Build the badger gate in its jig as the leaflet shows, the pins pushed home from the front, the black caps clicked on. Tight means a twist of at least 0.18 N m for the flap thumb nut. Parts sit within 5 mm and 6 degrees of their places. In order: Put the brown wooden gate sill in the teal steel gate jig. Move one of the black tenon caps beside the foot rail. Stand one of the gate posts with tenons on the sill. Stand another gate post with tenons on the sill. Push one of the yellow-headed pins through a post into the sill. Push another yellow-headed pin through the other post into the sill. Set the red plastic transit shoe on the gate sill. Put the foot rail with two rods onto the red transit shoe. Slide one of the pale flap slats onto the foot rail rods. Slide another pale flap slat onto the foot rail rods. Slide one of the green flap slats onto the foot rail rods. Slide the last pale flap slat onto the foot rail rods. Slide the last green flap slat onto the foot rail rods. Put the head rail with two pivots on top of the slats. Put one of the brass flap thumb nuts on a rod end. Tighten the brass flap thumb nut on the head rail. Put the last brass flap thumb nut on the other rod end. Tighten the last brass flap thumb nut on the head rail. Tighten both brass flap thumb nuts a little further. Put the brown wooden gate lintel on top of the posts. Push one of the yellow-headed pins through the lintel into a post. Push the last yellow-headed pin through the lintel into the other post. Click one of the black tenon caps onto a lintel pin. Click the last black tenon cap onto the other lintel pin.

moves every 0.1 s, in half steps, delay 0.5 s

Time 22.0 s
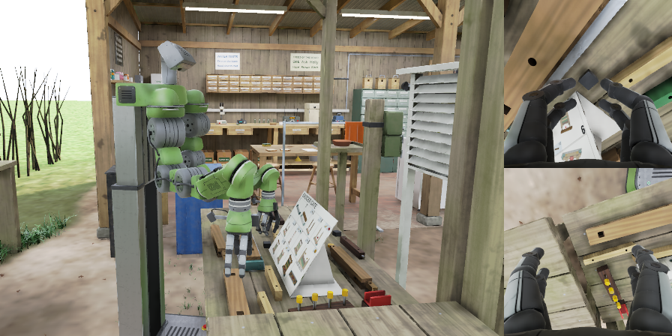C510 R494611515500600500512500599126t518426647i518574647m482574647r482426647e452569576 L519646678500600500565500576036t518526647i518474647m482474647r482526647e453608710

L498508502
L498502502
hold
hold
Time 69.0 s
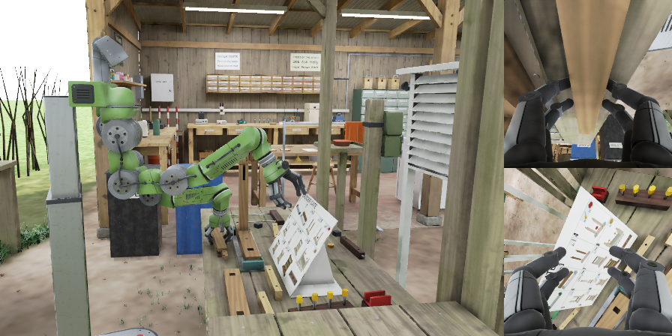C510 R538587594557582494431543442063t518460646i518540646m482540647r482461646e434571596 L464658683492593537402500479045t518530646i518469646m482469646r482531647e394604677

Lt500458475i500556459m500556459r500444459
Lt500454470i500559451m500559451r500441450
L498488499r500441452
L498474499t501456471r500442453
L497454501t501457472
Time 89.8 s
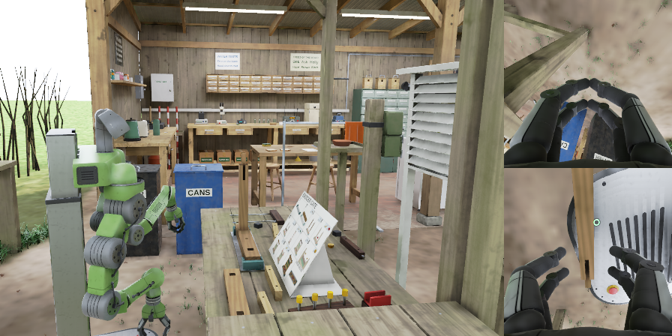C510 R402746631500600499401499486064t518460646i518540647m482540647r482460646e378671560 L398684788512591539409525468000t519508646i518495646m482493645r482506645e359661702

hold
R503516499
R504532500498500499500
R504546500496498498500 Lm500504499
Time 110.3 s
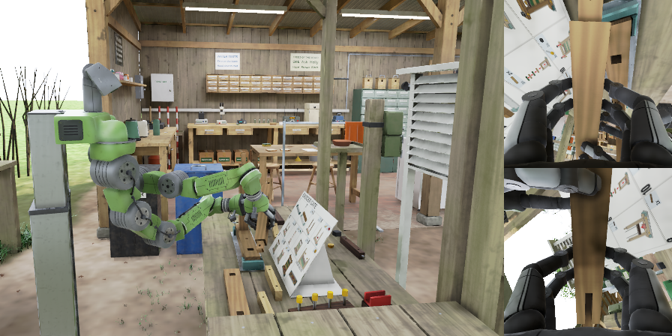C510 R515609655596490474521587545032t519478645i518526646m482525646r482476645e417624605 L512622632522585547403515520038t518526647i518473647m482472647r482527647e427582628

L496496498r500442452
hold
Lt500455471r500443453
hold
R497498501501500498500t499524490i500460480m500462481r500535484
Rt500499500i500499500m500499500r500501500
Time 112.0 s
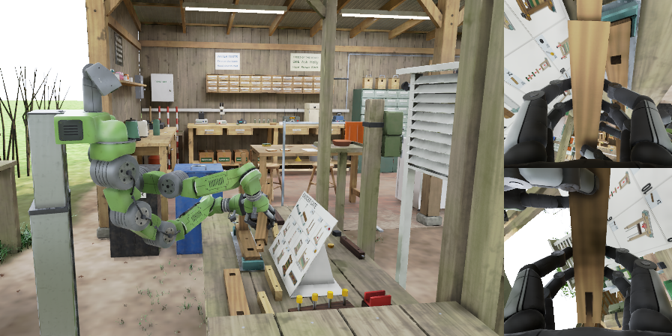C510 R515609656596490474521587545043t519471645i518531646m482530646r482471646e417624605 L512622631522586546403515520032t519523645i518475646m482475646r482523645e427582628

R445504514
R442504515
R453502511
R471502506
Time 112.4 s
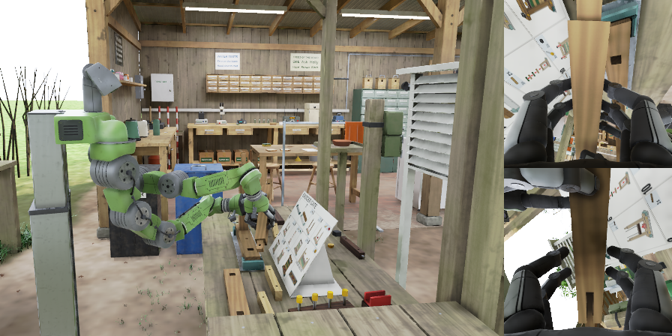C510 R514609656596490474521587545055t519465646i518536646m482536646r482465646e416624605 L512622631522586546403515519032t519523645i518475646m482475646r482523645e427582628

R486500502
hold
hold
R480510482505500503500
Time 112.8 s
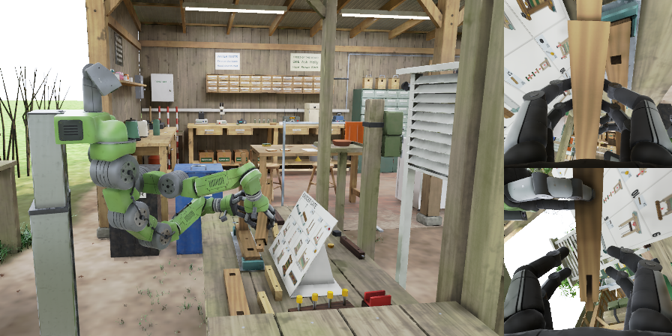C510 R504610659596490474521587545056t519465646i518536646m482536646r482464646e412625605 L512622631522586546403515519032t519523645i518475646m482475646r482523645e427582628

R458522463511500505500
R446532446515500505500
R444536432517500506500
R449540421516500508500
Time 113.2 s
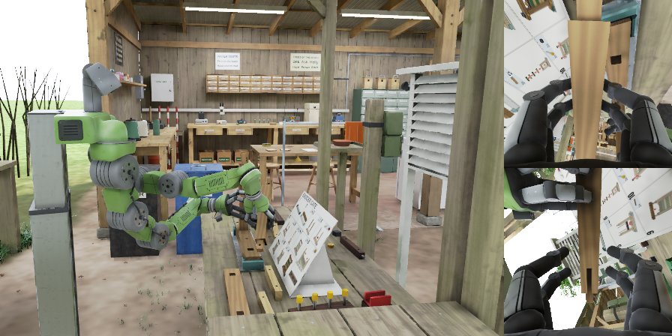C510 R501611659596490474521587545056t519465646i518536646m482536646r482464646e410626605 L512622631522586546403515519032t519523645i518475646m482475646r482523645e427582628

R460538415518500509500
R474536408518500509500
R488534404518498509500
R502532402520498509500
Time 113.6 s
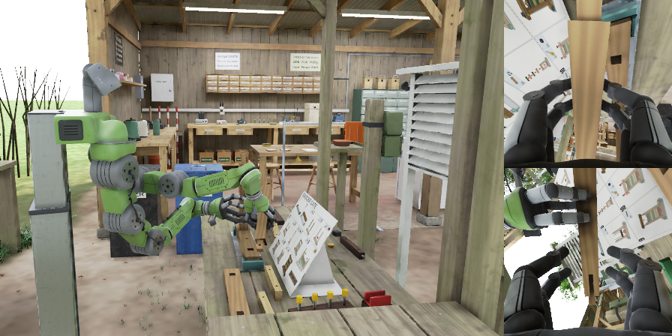C510 R493615652596495474518584551056t519465646i518536646m482536646r482464646e406630598 L512622631522586546403515519032t519523645i518475646m482475646r482523645e427582628

R511526401520500509500
R517520402519500511500
R524514403518498513500
R526504402517498515500e455484446
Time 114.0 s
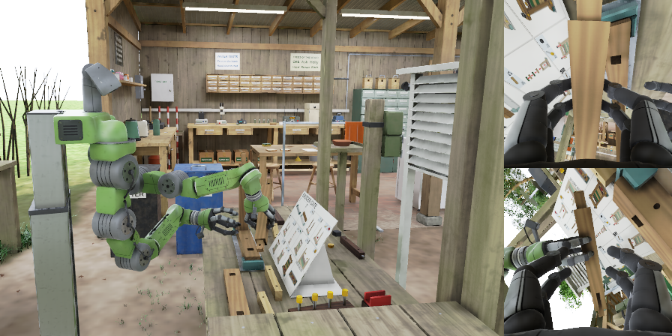C510 R485624634597505475512577562056t519465646i518536646m482536646r482464646e398637579 L512622631522586546403515519032t519523645i518475646m482475646r482523645e427582628

R526494402518500517500
R529480405521502521500
R532468409521502525500
R532456418520504527500
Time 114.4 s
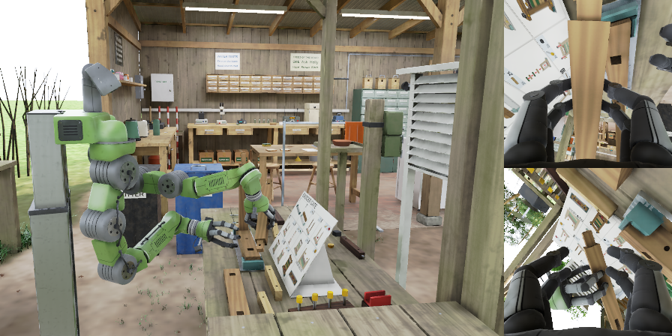C510 R487631613596516479505568573056t519465646i518536646m482536646r482464646e391638560 L512622631522586546403515519032t519523645i518475646m482475646r482523645e427582628

R532450427520508527500
R535446435518508528500
R535444439518508528500
R534440441518510528500 L496496500504502497500
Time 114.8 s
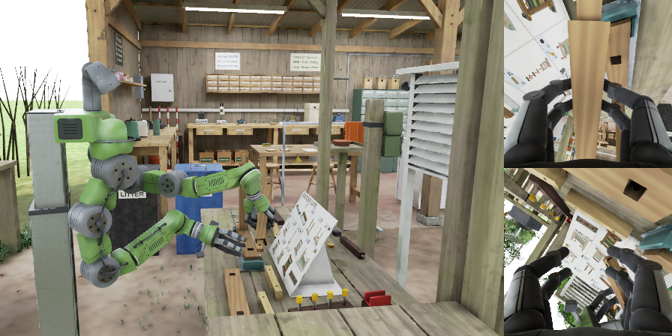C510 R493631591593532483496556583056t519465646i518536646m482536646r482464646e381635552 L512622631522586546403515519032t519523645i518475646m482475646r482523645e427582628

R533440443517510530500 L493494501506504496500
R529446452514508526500 L489490504513512491500t500456472i500560450m500560451
R522456462512506521500 L487488505518522484500
R510474478507504512500 L482488505521524483500
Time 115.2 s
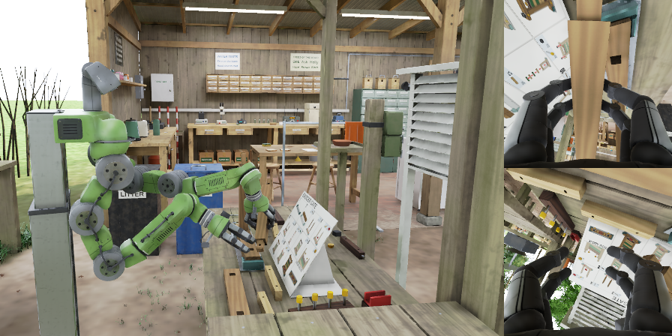C510 R500621574584553486489541591056t519465646i518536646m482536646r482464646e388632562 L512622631522586546403515519032t519523645i518475646m482475646r482523645e427582628

R501488494 L480486506523524484500
L481488507524524482500
L484488506524524482500
L484488506524524482500
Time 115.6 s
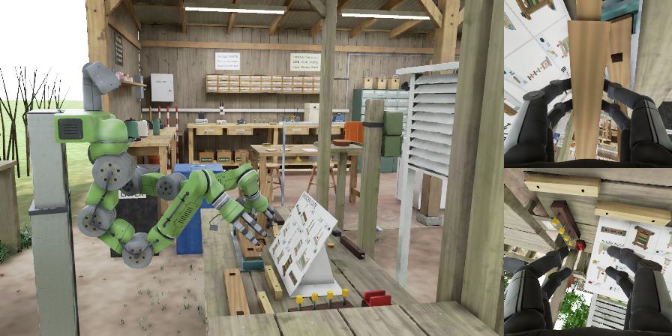C510 R508610562570571489488526596056t519465646i518536646m482536646r482464646e412622565 L512621632528583549405517525032t519523645i518475646m482475646r482523645e424586628

L484488506523526484500
L484490506521526483500
L484490506522524482500
L483492508522524482500
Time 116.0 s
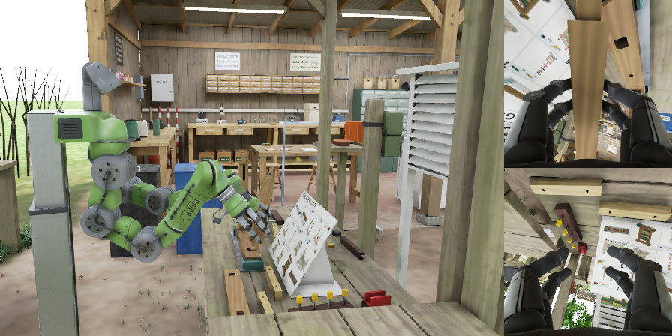C510 R509607559566575491489522597056t519465646i518536646m482536646r482464646e418618564 L509619633548570553414524545032t519523645i518475646m482475646r482523645e412600629

L483494508522524482500
L483496508522524482500
L485496508524524482500
L485498508521524483500
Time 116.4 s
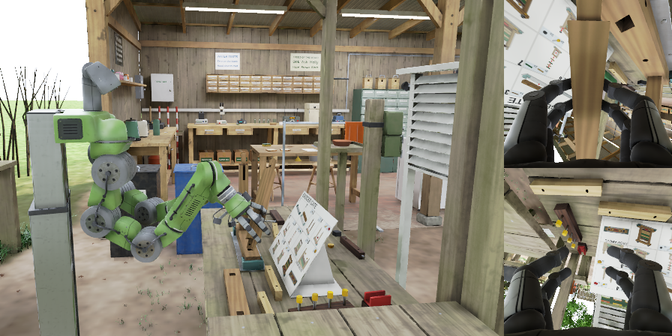C510 R509607559566575491489522597056t519465646i518536646m482536646r482464646e418618564 L507617634566554552428525565032t519523645i518475646m482475646r482523645e401612632

L486500507521526483500
L486500507522526482500
L485502508522524482500
L485502508522524482500
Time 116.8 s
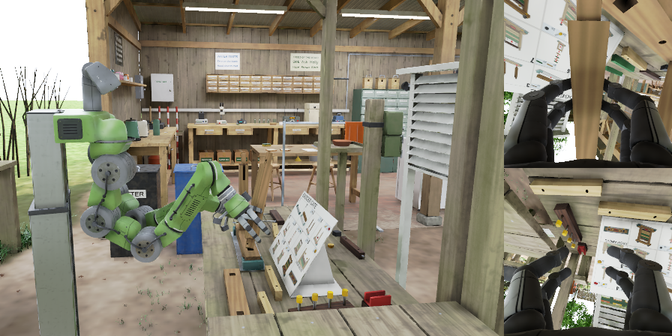C510 R509607559566575491489522597056t519465646i518536646m482536646r482464646e418618564 L504615635581536545445522581032t519523645i518475646m482475646r482523645e389622638

L486502507521524483500
L487502505518522484500
L489502506515516487500
L494498504508508493500
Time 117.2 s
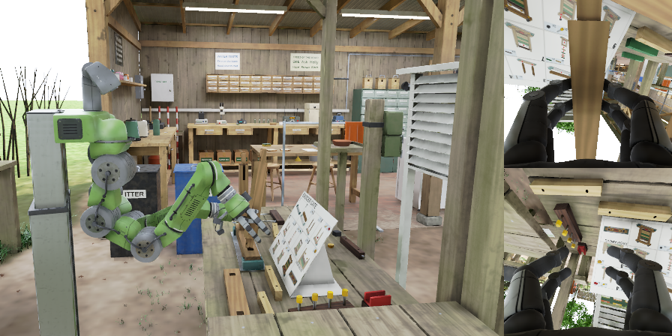C510 R509607559566575491489522597056t519465646i518536646m482536646r482464646e418618564 L502615637592519533464514592032t519523645i518475646m482475646r482523645e377629644

hold
hold
hold
hold
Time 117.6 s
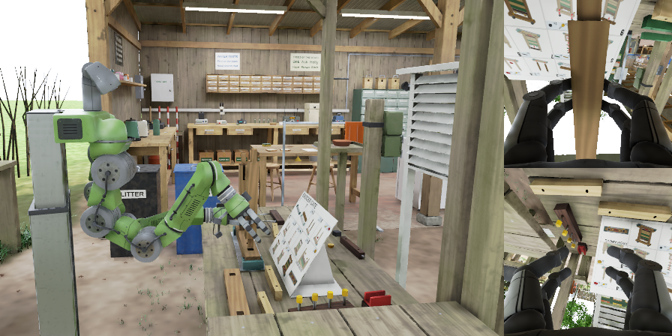C510 R509607559566575491489522597056t519465646i518536646m482536646r482464646e418618564 L500616637598503518482503598032t519523645i518475646m482475646r482523645e367633650

hold
R496496500
L499498502
hold
hold
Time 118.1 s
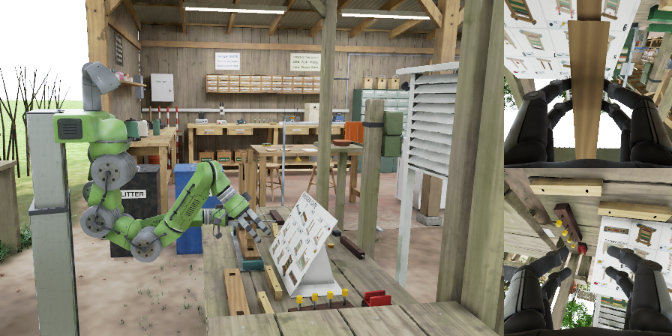C510 R509607559566575491489522597056t519465646i518536646m482536646r482464646e418618564 L499616638599500514486500599032t519523645i518475646m482475645r482523645e365634651

hold
L498502499
L498510499502502501500
L497514501
L497512501
L497510501
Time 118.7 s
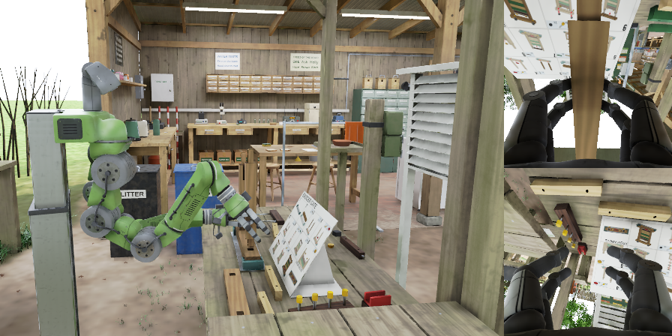C510 R509607559566575491489522597056t519465646i518536646m482536646r482464646e418618564 L499616638599500514486500599032t519523645i518475646m482475645r482523645e365634651

L497506501
L497502501
Lt499456473
hold
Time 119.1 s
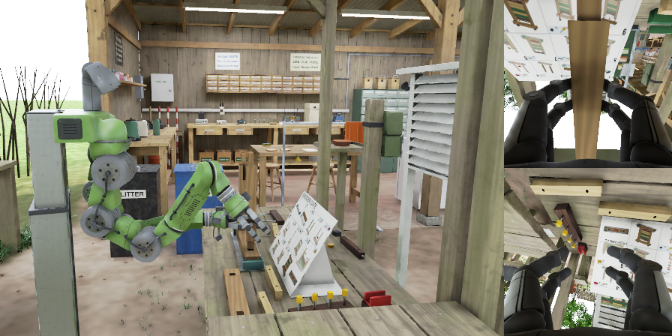C510 R509607559566575491489522597056t519465646i518536646m482536646r482464646e418618564 L499619638599500514486499599032t519523645i518475646m482475645r482523645e365634651

hold
L497504501
L497512501500500500500
L497522501
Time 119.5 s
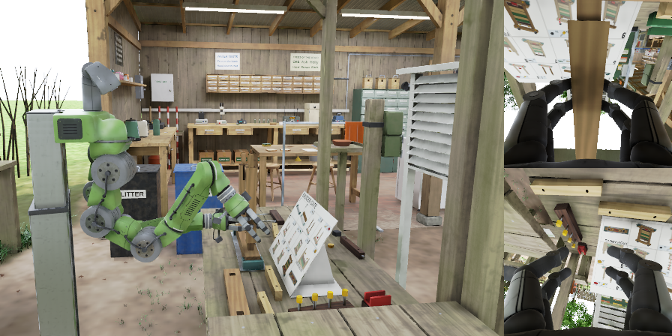C510 R509607559566575491489522597056t519465646i518536646m482536646r482464646e418618564 L499620638599500514486499599032t518523645i518475646m482475646r482523645e365634651

L497528501
L497526501
L498520499
L498512499
Re491490500 L497508501e500504500
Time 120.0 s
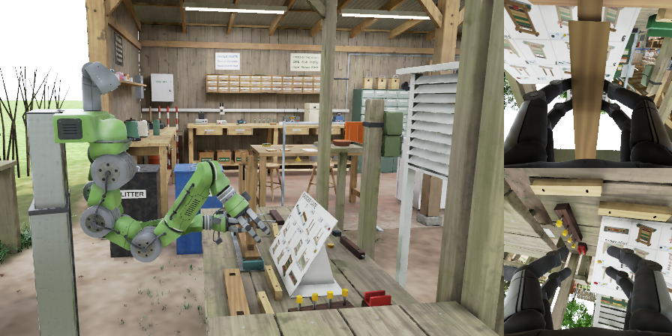C510 R509607559566575491489522597056t519465646i518536646m482536646r482464646e418618564 L499622638599500514486500599032t518523645i518475646m482475646r482523645e364635651

L497502501
hold
hold
hold
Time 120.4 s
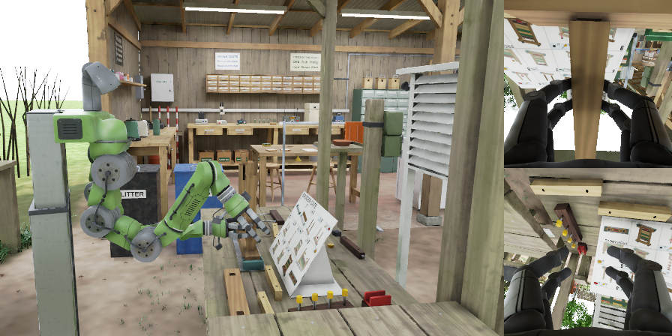C510 R509607559566575491489522597056t519465646i518536646m482536646r482464646e418618564 L500628638599500514486500599032t518523645i518475646m482475645r482523645e364636651

Rt499504500i500495500m500495500r500505500 L497502501t500475490i500539481m500538482r500464482
Lt500501500i500501500m500501500r500499500
Rt500504500m500495500 Li500499500m500499500r500501500
Rt500504500i500496500m500495500r500505500 Lt500501500i500499500m500499500
Rt500504500i500496500m500495500r500505500 Lt500501500i500499500m500499500r500500499
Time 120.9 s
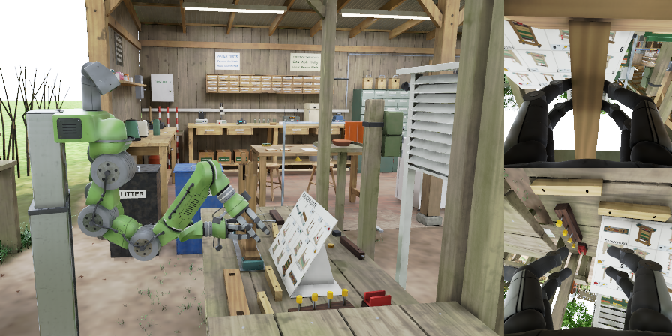C510 R509607559566575491489522597056t519465646i518536646m482536646r482464646e416617564 L499629638599500514486500599032t518523645i518475646m482475646r482523645e364636651

Ri500496500 Lt500502500i500499500m500499500r500501500
Rt500511497i500483496m500483495r500516496 Lt500507500i500493500m500493500r500508500
Rt500501500i500499500m500499500r500501500 Lt500508501i500493500r500509501
Ri500502501r500497501 Lt501505501i500495500m500495500r500507501
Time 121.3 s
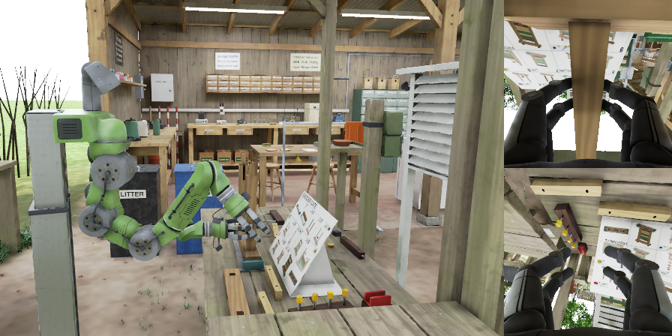C510 R509607559566575491489522597047t518469646i518532646m482531647r482469646e416617564 L499629638599500514486500599037t518526645i518472646m482472646r482526646e364636651

hold
R503502495501504498500 L492498498r500501500
R511510485501512494500 L481496498
R522516477502518490500 L464494496
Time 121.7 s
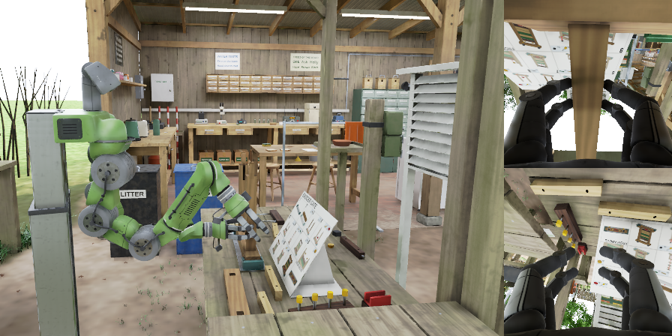C510 R509607559566575491489522597028t518477645i518521645m482520645r482479645e416617564 L499629638599500514486499599046t518531646i518469646m482469646r482530646e364636651

R530522470504524486500 L444496492
R533526463503530484500 L430496485r500499500
R534526461503530484500 L423498481
R536526462503530484500 L419498475
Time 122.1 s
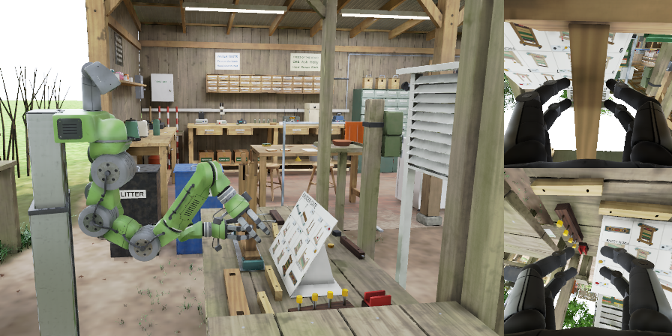C510 R510607558567574489491522597037t518473646i518527646m482526646r482473647e416617564 L498629637599500514486499599052t519534646i518466646m482466646r482535647e363636652

R536526462503530484500 L418498468
R536526462503530484500 L426498470
R536528462503530484500 L441500475
R537528460503530484500 L461500484
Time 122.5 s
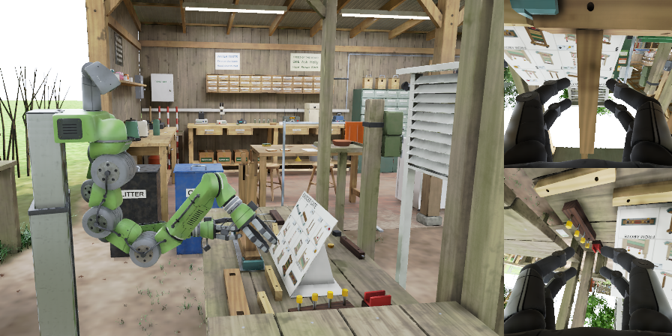C510 R517613550570568478512519597037t518473646i518527646m482526646r482473647e417622564 L486628635599501514486499599052t519534646i518466646m482466646r482535646e354637654

R537528460503530484500
R536526462503532484500 L496498498
R536526462503530484500
R534524465502526486500
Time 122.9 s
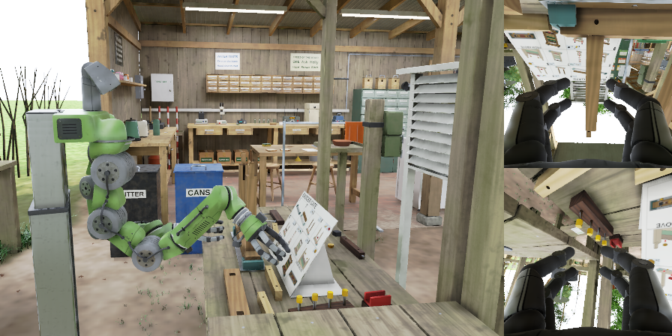C510 R525618541571560464536514592037t518473646i518527646m482526646r482473647e419626564 L469628629599501514486499599052t519534646i518466646m482466646r482534646e343636661

R526518473503522488500
R515510483502516492500
R504502491
hold
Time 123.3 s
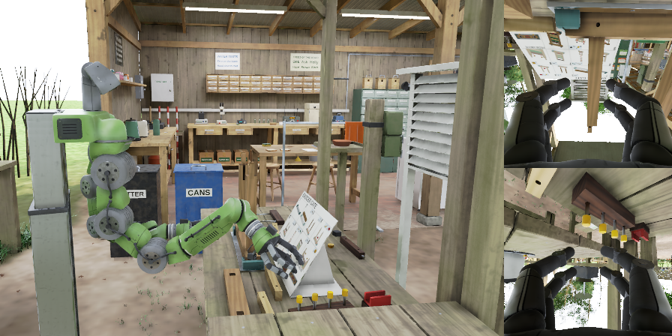C510 R534625532567553449557506582037t518473646i518527646m482526646r482473647e423628564 L466628628599500514486499599052t519534646i518466646m482466646r482534646e341636664

R497498501
hold
R499508502501500498500
R500522500
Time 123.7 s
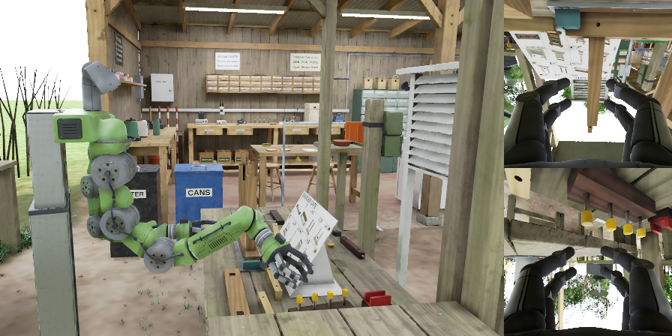C510 R539628526563549440568501573037t518473646i518527646m482526646r482473647e428627563 L466628628599500514486499599052t519534646i518466646m482466646r482534646e341636664

R498536499
R497548501
R497546501
R497532501
R497516501
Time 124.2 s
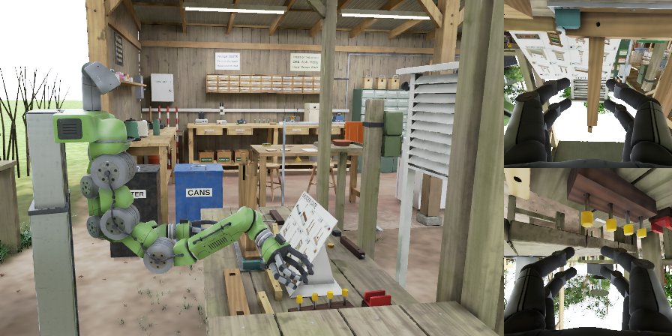C510 R539629526564549440568500573037t518473646i518527646m482526646r482473647e428628563 L466628628599500514486499599052t519534646i518466646m482466646r482534646e341636664

hold
hold
hold
Rt500504500i500495500m500495500r500505500
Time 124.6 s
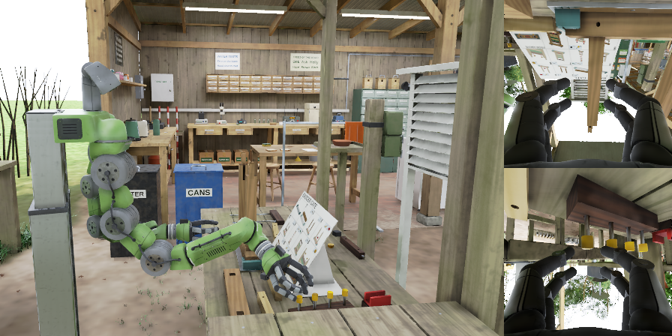C510 R539639526564549440568500573037t518473646i518527646m482526646r482473647e425630563 L466628628599500514486499599052t519534646i518466646m482466646r482534646e341636664

hold
Rt500504500i500495500m500495500r500505500
Rt500504500i500495500m500495500r500505500
Rt500504500i500495500m500495500r500505500
Rt500504500i500495500m500495500r500505500
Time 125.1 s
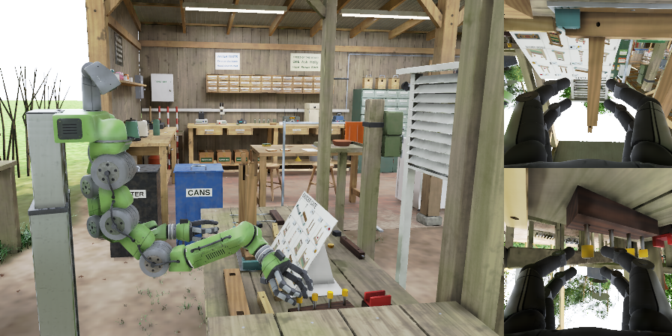C510 R539641526564549440568500573037t518473646i518527646m482526646r482473647e424630563 L466628628599500514486499599052t519534646i518466646m482466646r482534646e341636664

Rt500504500i500495500m500495500r500505500
Rt500504500i500495500m500495500r500505500
Rt500504500i500495500m500495500r500505500
Rt500499500i500499500m500495500r500505500
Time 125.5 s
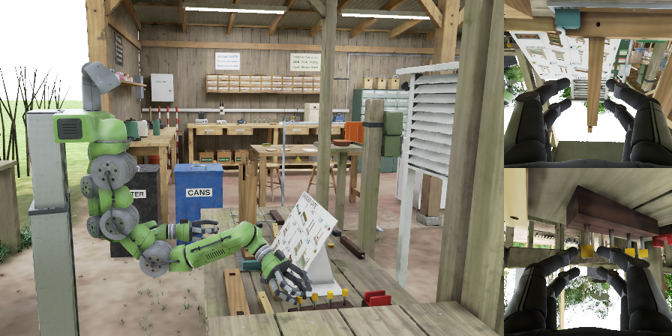C510 R539641526564549440568500573025t518479646i518520646m482520647r482480647e424630563 L466628628599500514486499599052t519534646i518466646m482466646r482534646e341636664

Rm500495500r500505500
Rt500499500m500495500r500505500
Rm500495500r500505500
Rm500495500r500505500
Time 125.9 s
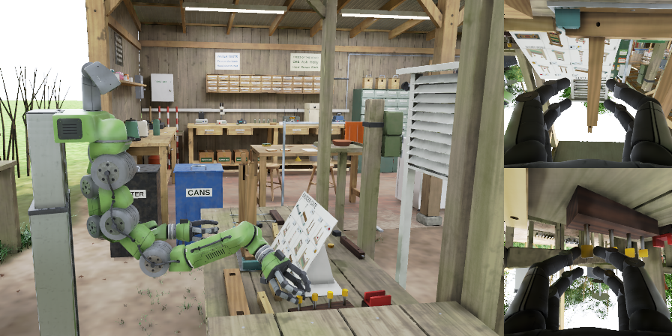C510 R539641526564549440568500573016t518484646i518515647m482514647r482486647e424630563 L466628628599500514486499599052t519534646i518466646m482466646r482534646e341636664

Rt500505498i500492497m500494497r500507497
Rt500511496i500484494m500487493r500514493
Rt500515494i500479491m500481489r500519489
hold
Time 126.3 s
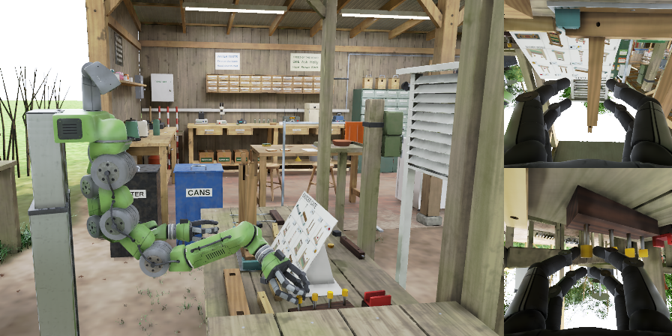C510 R539641526564549440568500573017t518482646i518515647m482508647r482491647e424630563 L466628628599500514486499599052t519534646i518466646m482466646r482534646e341636664

hold
hold
Le501508498
R498496499 L495500506498498499500
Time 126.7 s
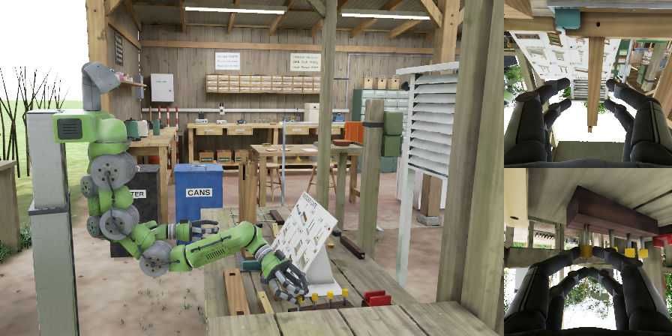C510 R539641526564549440568500573013t518484646i518512646m482506646r482495646e424630563 L466628628599500514486499599052t519534646i518466646m482466646r482534646e341636664

R498486499 L488502525494490504500
R497474501 L482504549489482508500
R497462501 L474506570486476511500
R499448502 L469506580484472515500
R496436503 L465508583482470516500
R493436510497496501500 L467510584482468514500
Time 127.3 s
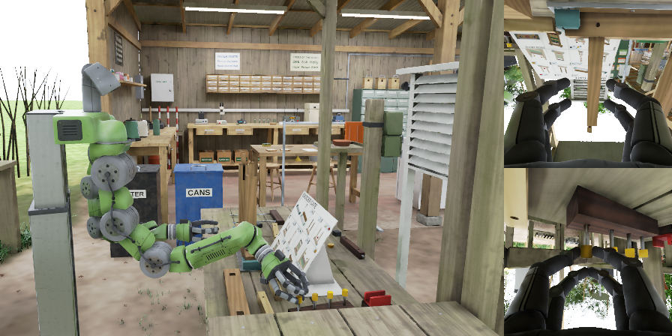C510 R539641526564549440568500573012t518484646i518512646m482505646r482495646e425631563 L466628628599500514486500599052t519534646i518466646m482466646r482534646e341637664

R481458526491488505500 L468512582482468514500
R471484544483482508500 L466512581480468515500
R463500555478476509500 L464512581480468515500
R459506560476474509500 L464514581480468515500
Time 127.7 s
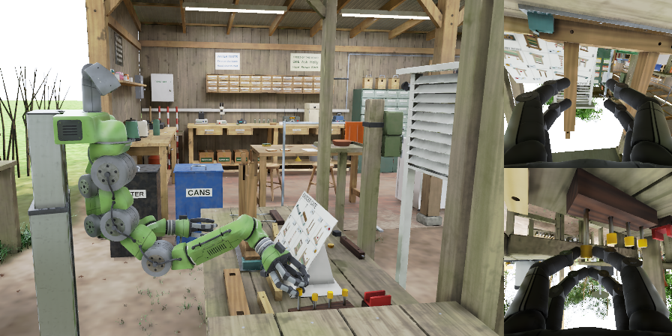C510 R539633526564549441568500573012t518484646i518512646m482505646r482495646e427630563 L461630643595511529470507595052t519534646i518466646m482466646r482534646e338635665

R458508562476474509500 L464518581480470515500
R460510561476474509500 L463518578480470515500
R461510559476472509500 L460520576480470515500
R461510559475472510500 L458522575480470515500
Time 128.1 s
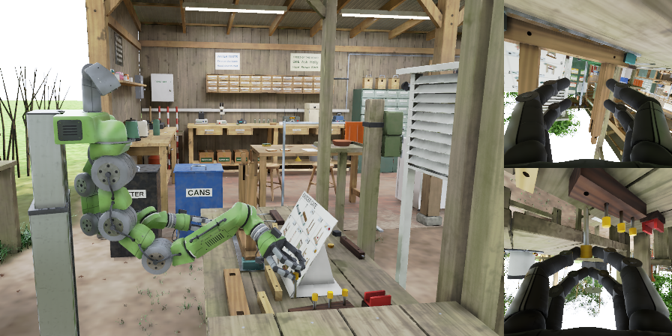C510 R535625532567547443562507578012t518484646i518512646m482505646r482495646e425629565 L454633661584526547448516584052t519534646i518466646m482466646r482534646e334634664

R460510561475474510500 L456524574480470515500
R460508561476474509500 L454528574479470512500
R461508559476474509500 L453536573479470512500
R462508557476474509500 L448544573479470512500
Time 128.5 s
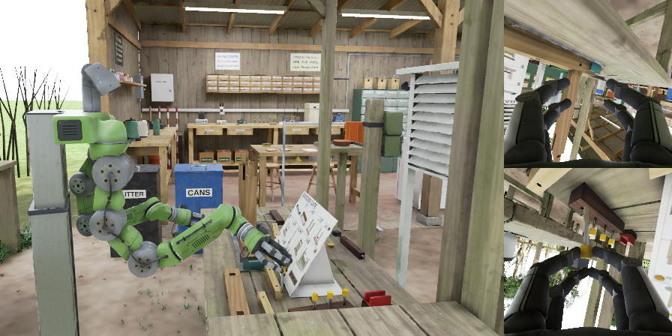C510 R527626546574543449544526586012t518484646i518512646m482505646r482495646e412633567 L446637679568543559429520567052t519534646i518466646m482466646r482534646e332633660

R464510558476474509500 L444552571480472510500
R463510560476472509500 L444558568479472508500
R464510558476472509500 L443562566481472507500e522512482
R464508558476474509500e475488484 L441564565481474507500e526518486
